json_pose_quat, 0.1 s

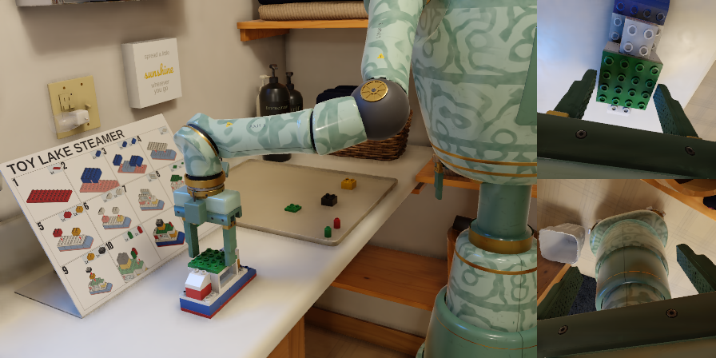R 250 -35 15, 0 0 -100, 0 -100 0, 110. L -101 609 88, -1 0 -100, -58 -81 0, 67. Base. Camera -943 589 522, 94 -10 -34, -12 -99 -5
{"right": {"position": [0.250, -0.035, 0.015], "rotation": [0.000, 1.000, 0.000, 0.000], "gripper": 0.110}, "left": {"position": [-0.101, 0.609, 0.088], "rotation": [0.000, 0.953, -0.304, -0.003], "gripper": 0.067}, "base": [0.000, 0.000, 0.000]}

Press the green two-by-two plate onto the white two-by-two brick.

{"left": {"position": [-0.099, 0.607, 0.094]}}
